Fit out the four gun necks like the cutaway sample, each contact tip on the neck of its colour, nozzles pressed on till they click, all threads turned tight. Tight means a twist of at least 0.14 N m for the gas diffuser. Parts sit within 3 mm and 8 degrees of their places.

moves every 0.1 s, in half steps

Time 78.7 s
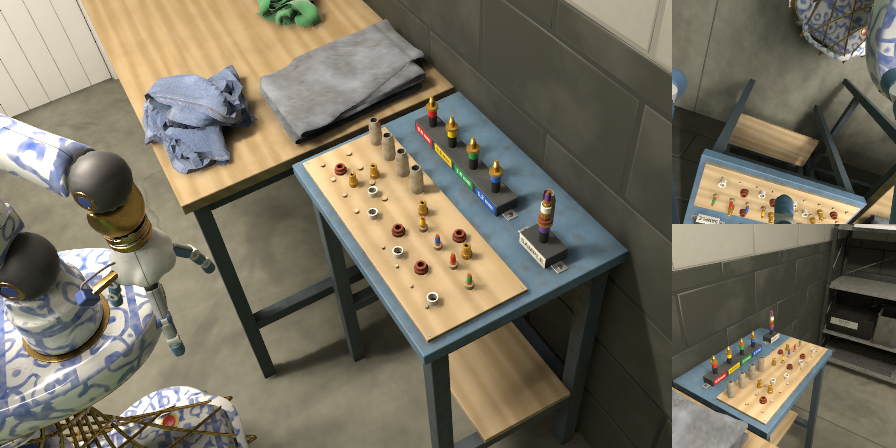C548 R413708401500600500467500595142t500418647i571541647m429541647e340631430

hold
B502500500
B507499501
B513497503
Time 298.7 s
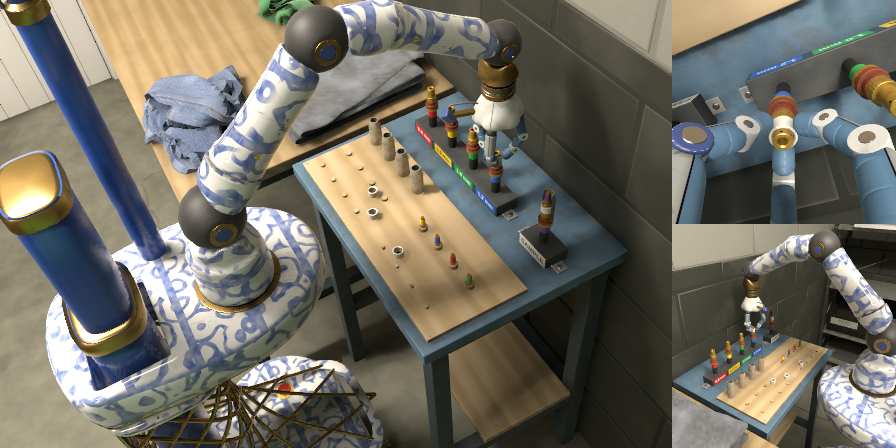C548 R547746502500600500542500591019t500482646i515508647m485508647e477654475

Rt500498500i502501500m498501500
Rt500497500i502502500m497502500
Rt500497500i504503500m495503500
Rt500497500
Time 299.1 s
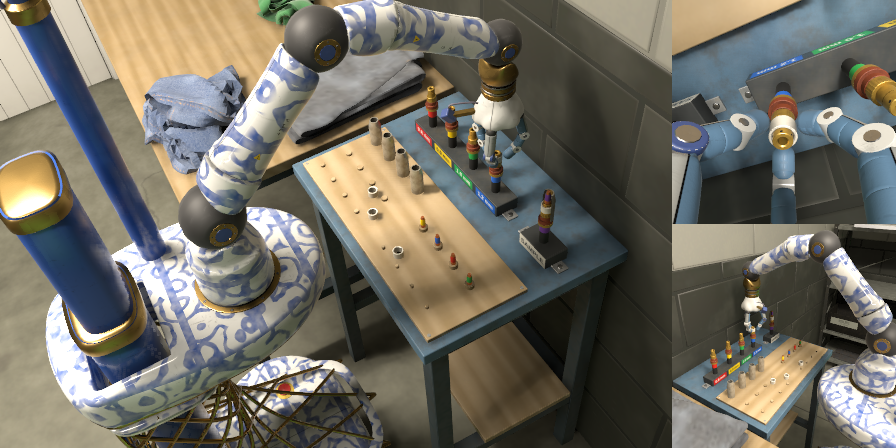C548 R547746502500600500542500591026t500478646i518510647m482510647e477654475

hold
Rm499501500
hold
R500498500
R500486500
R500466500
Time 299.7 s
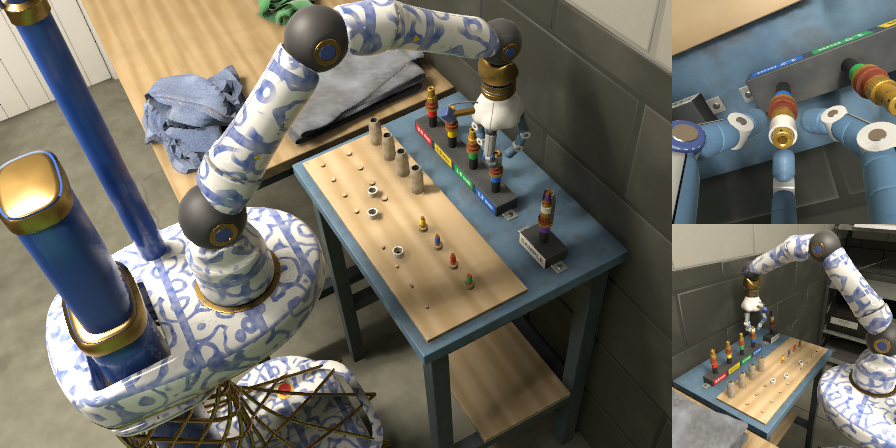C548 R547745502500600500542500591030t500477646i520511647m480511647e476654475

R484458490500504500500
R458466471500512500500
R434486456500522500500
R418508447499528501500
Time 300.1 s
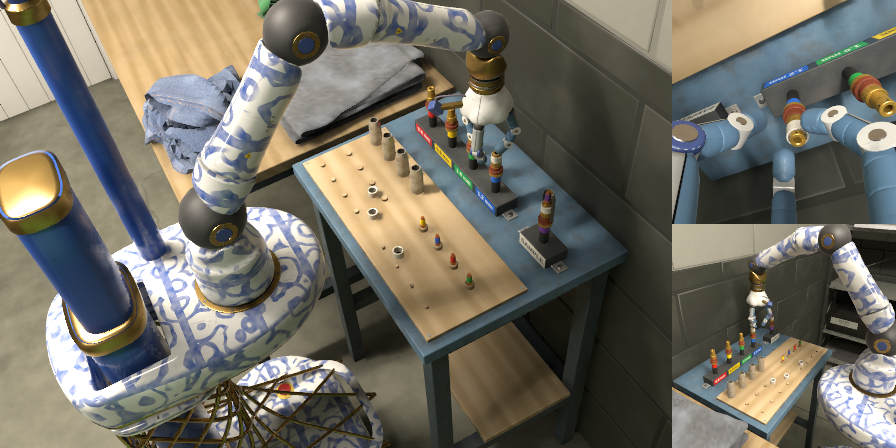C548 R540739497501600500549499587030t500477646i520511647m480511647e469647471

R414528446500532503500
R414536443500536503500
R415540444499538501500
R417546446499538501500
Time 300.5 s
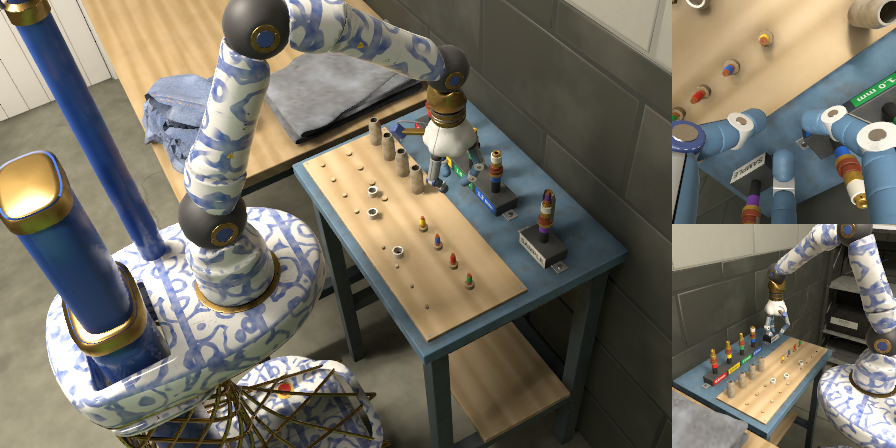C548 R522746485501600500569499572030t500477646i520511647m480511647e457639466

R418550447499536501500
R418552447499536501500
R424554450499532501500
R432554455499528501500
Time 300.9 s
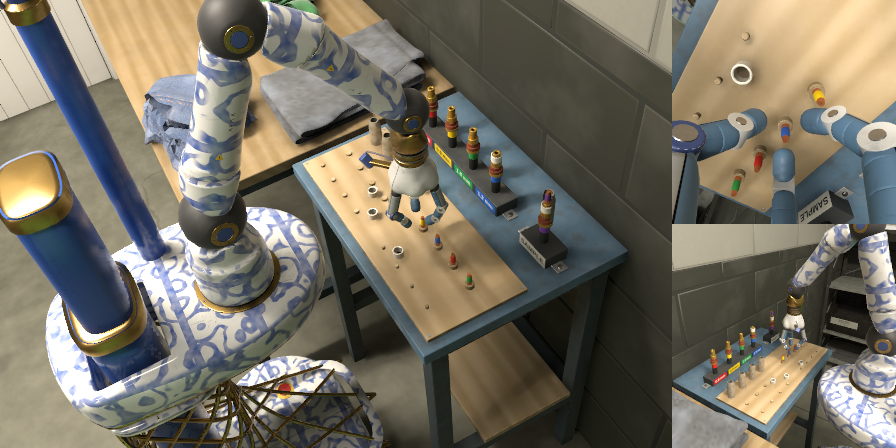C548 R505757475501600500585499553030t500477646i520511647m480511647e451636462

R448554465499520501500
R465550478500512500500
R483536489500506500500
R496516496
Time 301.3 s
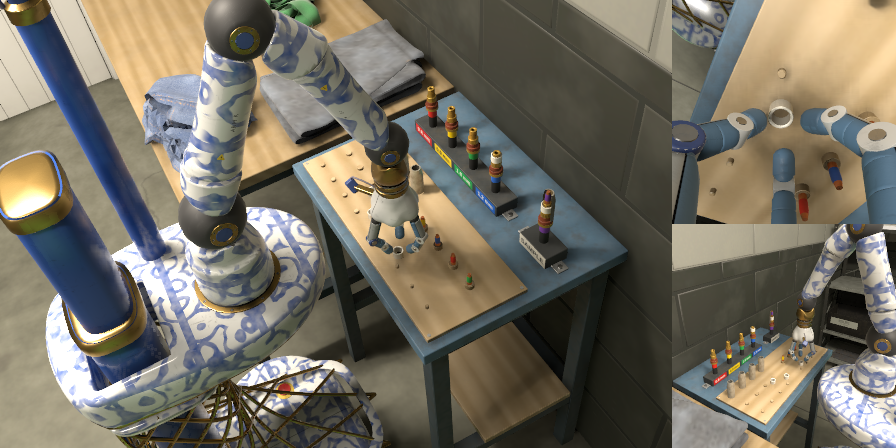C548 R497768470500600500590500544030t500477646i520511647m480511647e453637463

R499504499
hold
hold
R497506503
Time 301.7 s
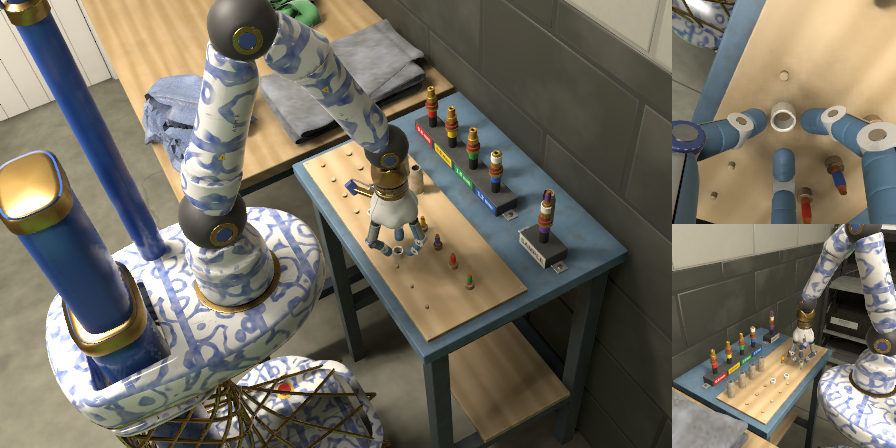C548 R497768470500600500590500543030t500477646i520511647m480511647e454637463

R494514503
R496522502
R499524499
R500516500
